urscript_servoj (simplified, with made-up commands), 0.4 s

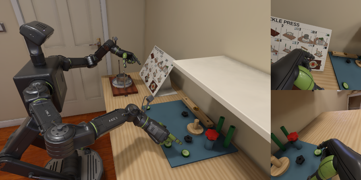R joints 85 68 -93 98 29 -62 144, 620 -437 80, 74 19 -64, 24 -97 -1, 69, tips 15 -11 123, 15 103 124, 6 43 75, -10 40 66, -21 39 60. L joints 67 43 -39 108 61 -72 84, 562 117 225, 19 -74 -64, -97 -26 1, 69, tips 15 10 123, 15 -104 124, 6 -44 75, -10 -40 66, -21 -39 59. Torso joints 348. Base. Camera 331 -929 637, 20 84 -50, 97 -24 -1
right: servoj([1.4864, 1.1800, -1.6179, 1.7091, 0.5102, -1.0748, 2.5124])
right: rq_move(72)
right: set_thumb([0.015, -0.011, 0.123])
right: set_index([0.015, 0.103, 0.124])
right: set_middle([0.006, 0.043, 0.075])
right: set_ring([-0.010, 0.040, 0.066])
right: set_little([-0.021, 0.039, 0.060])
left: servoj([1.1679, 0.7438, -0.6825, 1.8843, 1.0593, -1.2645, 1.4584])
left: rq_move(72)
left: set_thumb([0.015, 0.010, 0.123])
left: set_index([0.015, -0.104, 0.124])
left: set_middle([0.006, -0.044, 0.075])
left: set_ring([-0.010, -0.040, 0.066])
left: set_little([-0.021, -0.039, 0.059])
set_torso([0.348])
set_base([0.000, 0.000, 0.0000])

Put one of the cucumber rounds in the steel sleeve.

right: servoj([1.5187, 1.1955, -1.6173, 1.7683, 0.6362, -1.2319, 2.3842])
right: rq_move(132)
right: set_thumb([0.015, 0.003, 0.124])
right: set_index([0.015, 0.085, 0.126])
right: set_middle([0.006, 0.043, 0.074])
left: servoj([1.1863, 0.6034, -0.8035, 1.8470, 0.9135, -1.3084, 1.4919])
left: rq_move(151)
left: set_thumb([0.015, -0.009, 0.125])
left: set_index([0.015, -0.084, 0.126])
left: set_middle([0.006, -0.044, 0.074])
left: set_ring([-0.010, -0.040, 0.067])
left: set_little([-0.021, -0.039, 0.060])
